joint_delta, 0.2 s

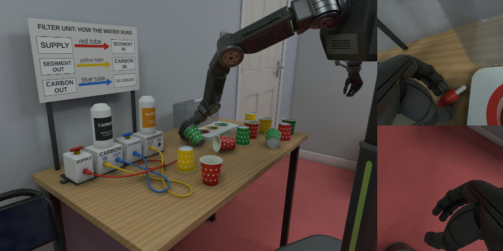R joints 20 87 -48 124 62 -77 132, 344 -382 205, 0 42 -91, 0 -91 -42, 24, tips 13 21 105, 20 58 105, 5 58 105, -8 34 56, -18 32 50. L joints 60 46 -119 61 31 -42 136, 522 461 18, 14 -3 -99, -44 -90 -3, 23, tips 13 -21 104, 20 -57 105, 6 -57 105, -8 -34 55, -17 -33 50. Torso joints 838. Base. Camera -587 967 418, 88 -40 -27, -42 -91 1

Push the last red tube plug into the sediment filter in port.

R501501501501502498499499t500499499m500500500l500500500 L502489479484504514517501t500500500i500499500m500501500r500499500l500500500 T499 B500500500
